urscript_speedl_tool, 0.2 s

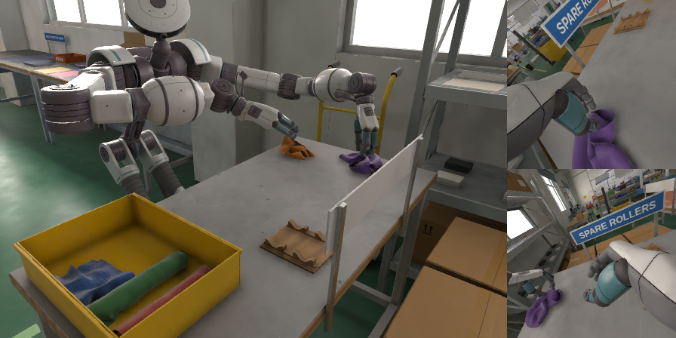R 118 394 1168, 69 58 43, 52 0 -85, 30, tips 21 33 153, 30 83 155, 6 84 155. L 419 520 1308, -1 100 5, -20 -5 98, 24, tips 22 -36 154, 30 -80 155, 6 -81 154. Base. Camera 1465, 0 42 91, 100 -1 0

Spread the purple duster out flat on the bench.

speedl(in_tool([0.000, 0.000, 0.000, 0.00, 0.00, 0.00]), a=5) # right
rq_move(191) # right
set_thumb([0.000, 0.000, 0.000]) # right
set_index([0.000, 0.000, 0.000]) # right
set_middle([0.000, 0.000, 0.000]) # right
speedl(in_tool([0.043, -0.052, 0.024, 0.00, -0.04, 0.64]), a=5) # left
rq_move(203) # left
set_thumb([0.000, 0.000, 0.000]) # left
set_index([0.000, 0.000, 0.000]) # left
set_middle([0.000, 0.000, 0.000]) # left
set_base([0.000, 0.000, 0.00])
